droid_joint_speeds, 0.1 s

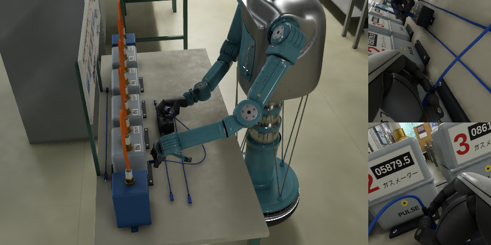R joints 18 0 -53 71 -67 -32 155, 500 85 66, 50 75 -42, 85 -51 10, 1, tips 20 35 106, 19 56 107, 6 45 63. L joints 43 36 -30 50 89 -65 -116, 562 339 55, 41 0 -91, 1 100 0, 1, tips 19 -35 106, 19 -57 108, 7 -45 63. Torso joints 339. Base. Camera 590 1507 1204, -10 -77 -63, -99 13 -1

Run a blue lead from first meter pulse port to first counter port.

[-0.01, -0.04, 0.03, -0.18, -0.23, 0.09, 0.23, 1.00, 0.013, 0.020, -0.020, 0.009, -0.010, -0.020, 0.000, 0.000, 0.000, 0.08, -0.08, 0.01, -0.17, 0.00, 0.03, -0.14, 1.00, 0.000, 0.000, 0.000, 0.000, 0.000, 0.000, 0.000, 0.000, 0.000, 0.000, 0.000, 0.000, 0.00]
